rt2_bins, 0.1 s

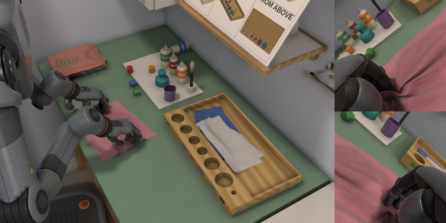R 345 -46 15, 6 3 -100, 94 32 7, 13, tips 19 41 118, 25 66 123, 6 74 123, -15 76 121. L 278 125 15, 6 3 -100, -95 -32 -7, 5, tips 19 -46 116, 25 -63 122, 6 -71 123, -15 -75 121. Camera 261 -930 991, 19 70 -69, 96 -27 -1

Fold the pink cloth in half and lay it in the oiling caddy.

0 127 128 128 128 128 128 178 126 108 132 129 139 130 128 135 129 127 134 128 127 128 128 128 128 128 238 128 132 130 128 127 129 128 128 128 128 129 128
